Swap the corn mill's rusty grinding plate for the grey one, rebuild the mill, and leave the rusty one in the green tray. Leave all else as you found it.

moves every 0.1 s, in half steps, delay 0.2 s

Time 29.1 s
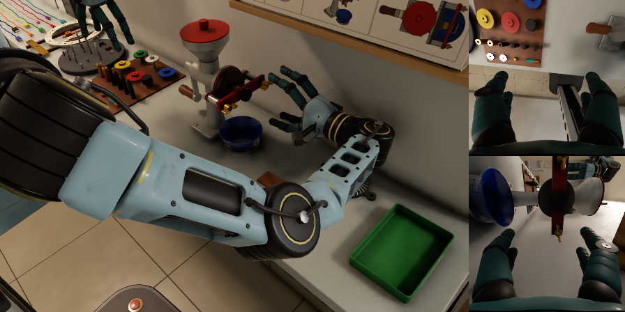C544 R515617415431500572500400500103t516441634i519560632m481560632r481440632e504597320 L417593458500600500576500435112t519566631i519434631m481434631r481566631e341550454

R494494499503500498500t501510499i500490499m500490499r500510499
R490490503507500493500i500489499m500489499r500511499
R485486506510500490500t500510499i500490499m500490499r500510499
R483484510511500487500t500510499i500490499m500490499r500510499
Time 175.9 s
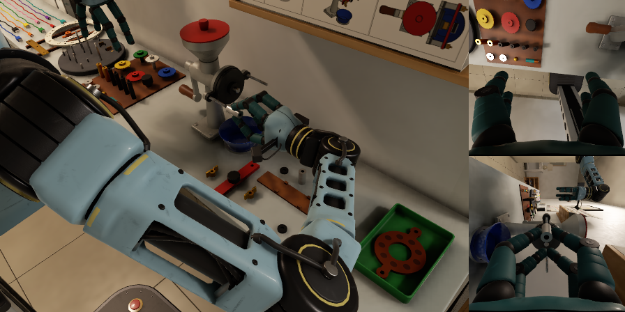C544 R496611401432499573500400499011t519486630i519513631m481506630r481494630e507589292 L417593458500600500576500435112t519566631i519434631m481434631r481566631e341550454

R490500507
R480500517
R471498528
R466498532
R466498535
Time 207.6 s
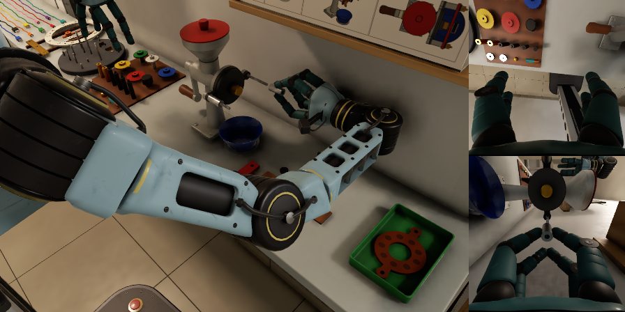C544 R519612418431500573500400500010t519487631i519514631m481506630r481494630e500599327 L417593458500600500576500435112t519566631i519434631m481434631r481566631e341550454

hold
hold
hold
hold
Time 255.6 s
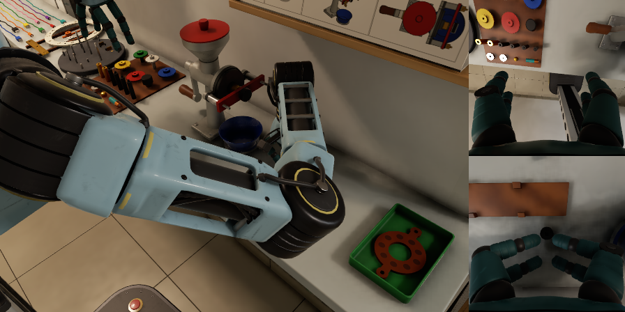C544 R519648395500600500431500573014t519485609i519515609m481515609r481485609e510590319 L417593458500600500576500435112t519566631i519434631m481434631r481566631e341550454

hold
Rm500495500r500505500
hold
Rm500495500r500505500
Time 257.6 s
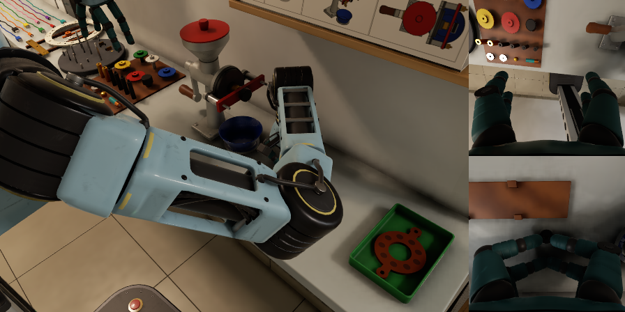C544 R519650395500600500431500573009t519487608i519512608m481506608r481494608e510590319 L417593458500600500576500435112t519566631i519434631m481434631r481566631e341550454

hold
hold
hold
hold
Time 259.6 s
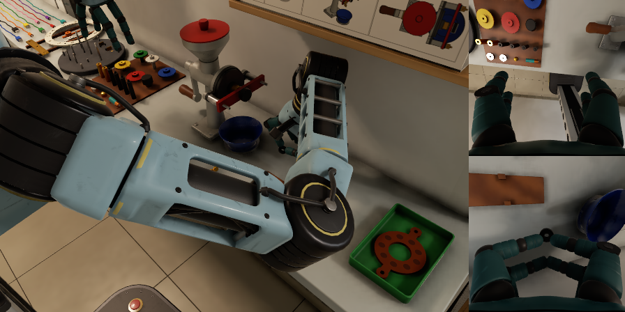C544 R518637400475594525436465568007t519488608i519512608m481506608r481494608e511589312 L417593458500600500576500435112t519566631i519434631m481434631r481566631e341550454

R498464524535500531500
R498466524535500531500
R498466524535500531500
R497466527536500533500e481524518
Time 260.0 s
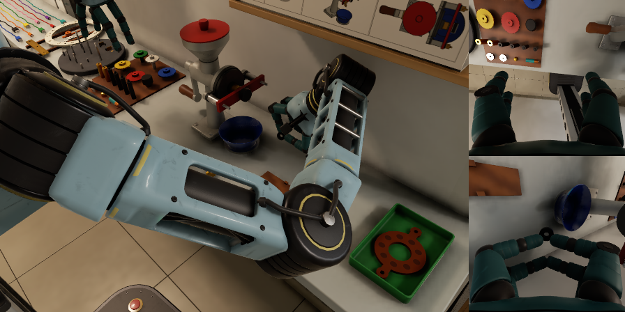C544 R518631405458580544445440558007t519488608i519512608m481506608r481494608e510590311 L417593458500600500576500435112t519566631i519434631m481434631r481566631e341550454

R496466525535500534500
R496466525533500533500
R496468525533500533500
R496468525535500531500i500495497
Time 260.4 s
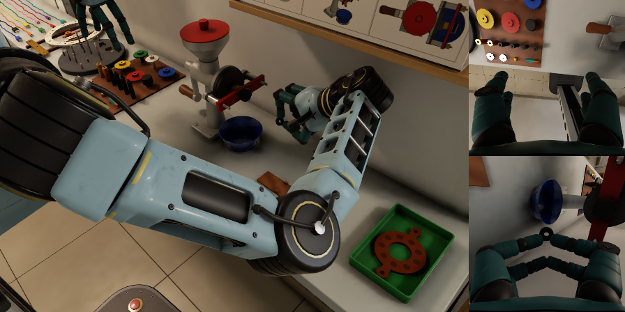C544 R517624410444559558459419543007t519488608i519511608m481506608r481494608e507594313 L417593458500600500576500435112t519566631i519434631m481434631r481566631e341550454

R496468525535502531500
R494468526535502531500
R491470529535502531500
R488472531534500530500
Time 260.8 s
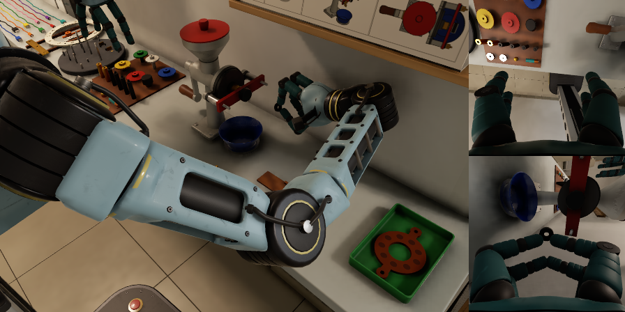C544 R517619415435537567475407527007t519488608i519512608m481506608r481494608e504597318 L417593458500600500576500435112t519566631i519434631m481434631r481566631e341550454

R483478532528500525500
R481484528521500519500
R484492519
R491496509
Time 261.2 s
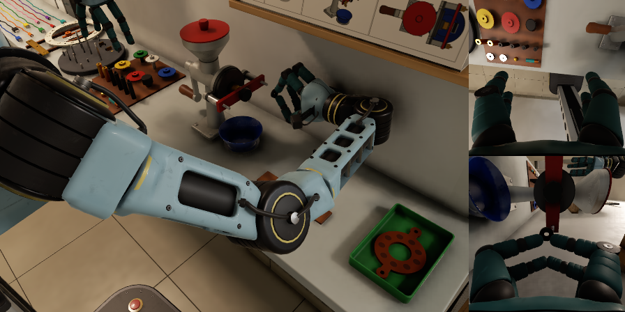C544 R515613421431507572495400505007t519488608i519512608m481506608r481494608e501599325 L417593458500600500576500435112t519566631i519434631m481434631r481566631e341550454

R496498501501500502500
R499498498
hold
hold
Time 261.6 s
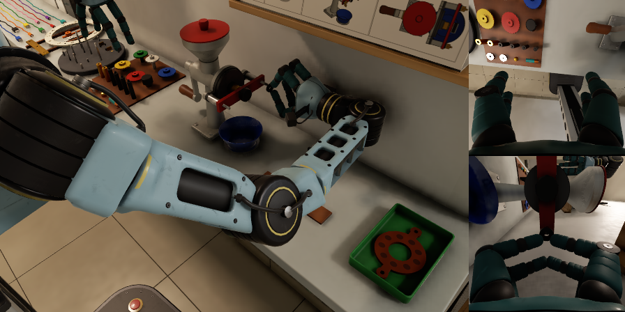C544 R513612424431500572500400500007t519488608i519512608m481506608r481494608e500600328 L417593458500600500576500435112t519566631i519434631m481434631r481566631e341550454

hold
hold
hold
hold
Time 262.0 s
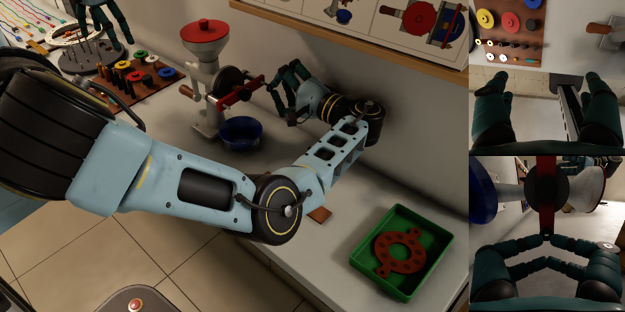C544 R513611424431500572500400500007t519488608i519512608m481506608r481494608e500600328 L417593458500600500576500435112t519566631i519434631m481434631r481566631e341550454

hold
hold
R498498501
R499496506500502500500
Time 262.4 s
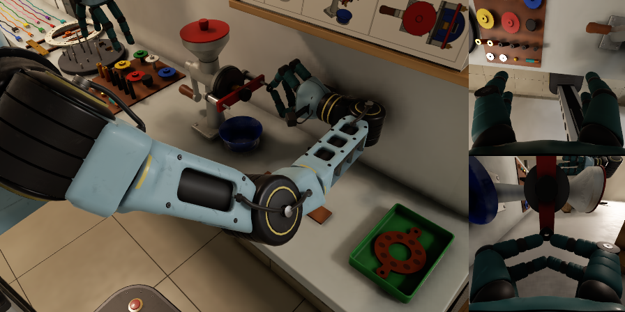C544 R513611424431500572500400500007t519488608i519512608m481506608r481494608e500600328 L417593458500600500576500435112t519566631i519434631m481434631r481566631e341550454

R497496510
R496496508
R495498506
R492498506
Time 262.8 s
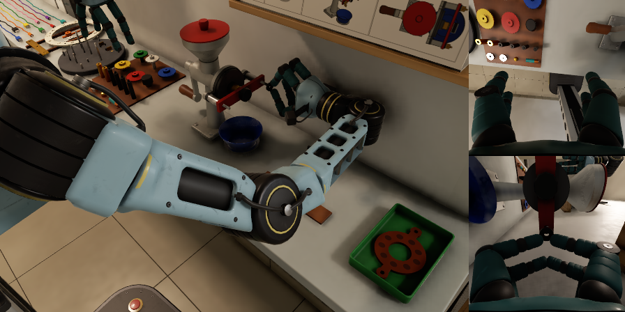C544 R513611425431500573500400500007t519488608i519512608m481506608r481494608e499599329 L417593458500600500576500435112t519566631i519434631m481434631r481566631e341550454

R492498506
R492498506
R492500503
hold
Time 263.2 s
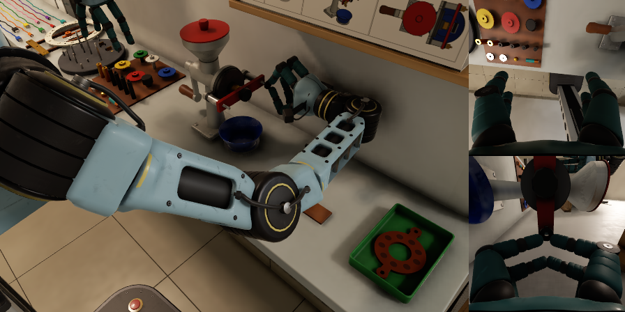C544 R512611426431500573500400500007t519488608i519512608m481506608r481494608e499599329 L417593458500600500576500435112t519566631i519434631m481434631r481566631e341550454

hold
R499498498
hold
hold
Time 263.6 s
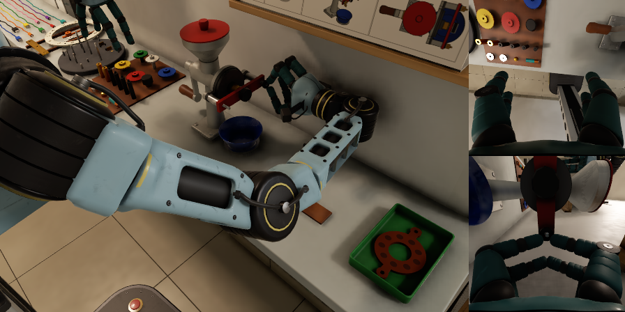C544 R511611427431500573500400500007t519488608i519512608m481506608r481494608e499600329 L417593458500600500576500435112t519566631i519434631m481434631r481566631e341550454

hold
hold
R494498505
R487498509
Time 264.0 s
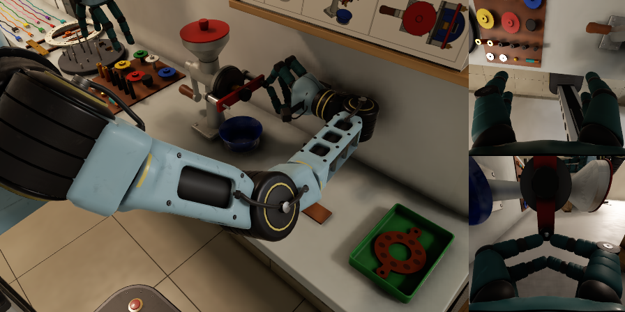C544 R511611427431500573500400500007t519488608i519512608m481506608r481494608e499600330 L417593458500600500576500435112t519566631i519434631m481434631r481566631e341550454

R485498513
R487498509t500502499i500496498m500496498r500504498
R492498506t500501499i500499499m500499499r500501499
Rt500499500i500501500m500501500r500499500
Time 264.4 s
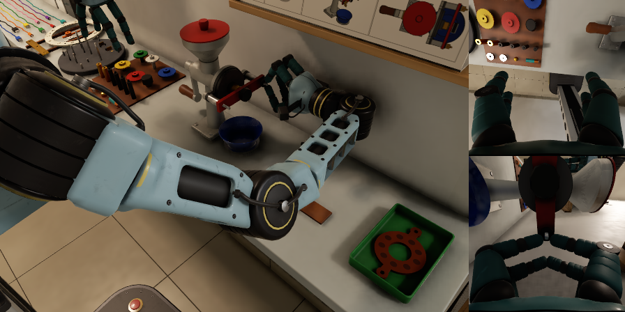C544 R510611428431500573500400500007t519488608i519512608m481506608r481494608e498600330 L417593458500600500576500435112t519566631i519434631m481434631r481566631e341550454

Rt500497500i500503500m500503500r500497500
Rt500496500i500504500m500503499r500497499
hold
Rt500500501i500501500m500506500r500494500
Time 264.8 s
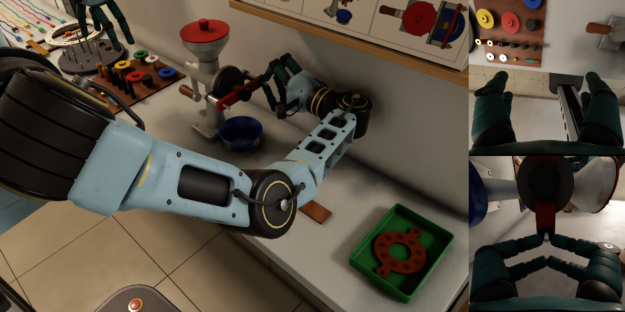C544 R509611429431500573500400500008t519488608i519512608m481507609r481493609e498600331 L417593458500600500576500435112t519566631i519434631m481434631r481566631e341550454

hold
Ri500499501
hold
hold
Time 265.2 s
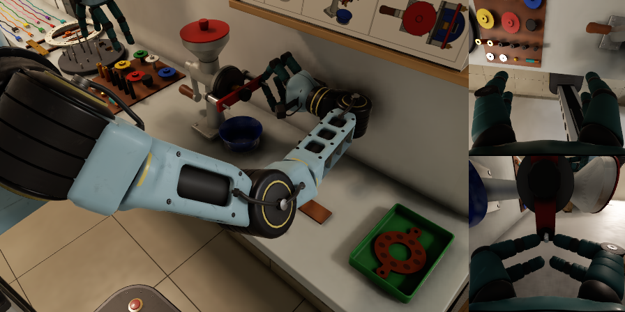C544 R509611430431500573500400500014t519485609i519515608m481512609r481488608e498600331 L417593458500600500576500435112t519566631i519434631m481434631r481566631e341550454

R509498486
R520500473m500501500
R529502452493500493500
R532508435484500484500
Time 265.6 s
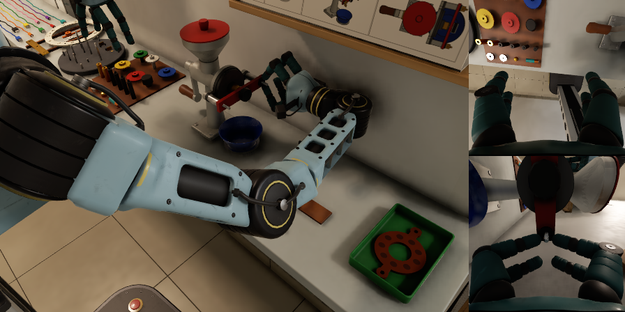C544 R509611429431500573500400500013t519486609i519514609m481514609r481486609e498600331 L417593458500600500576500435112t519566631i519434631m481434631r481566631e341550454

R526518412470500472500e522496420
R515528401460500462500e520492402
R504534393454498457500
R497538394453498455500
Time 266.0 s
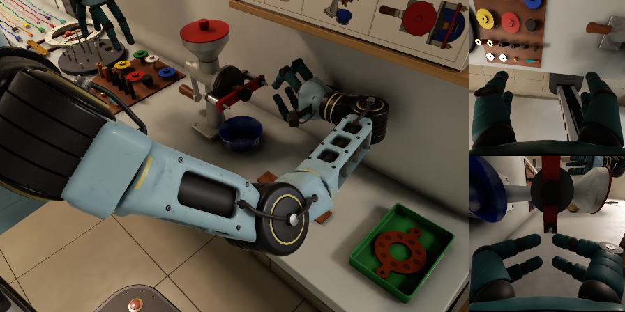C544 R515613419432512573492401509013t519486609i519514609m481515609r481486609e501599321 L417593458500600500576500435112t519566631i519434631m481434631r481566631e341549454

R494542396450498455500
R492544397450498455500
R492544397450498455500
R492544397450498455500
